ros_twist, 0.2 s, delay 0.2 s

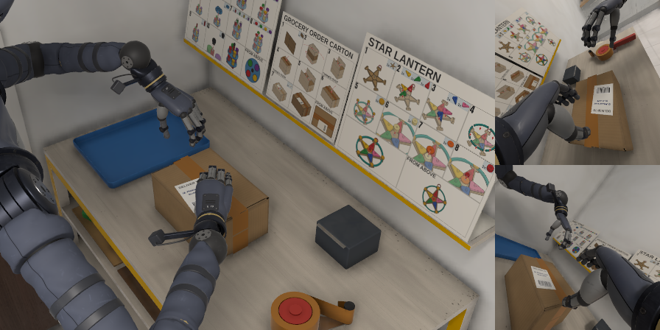R 465 -91 1062, 36 62 -70, 34 60 72, 83, tips 15 -2 124, 21 96 126, 4 96 125, -12 96 122, -28 97 106. L 499 136 1071, 5 -7 -100, -55 83 -8, 63, tips 15 -8 124, 21 -86 126, 4 -85 125, -13 -86 122, -27 -88 109. Base. Camera 29 -1054 1993, 38 68 -62, 88 -48 0

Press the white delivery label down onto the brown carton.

finished: true
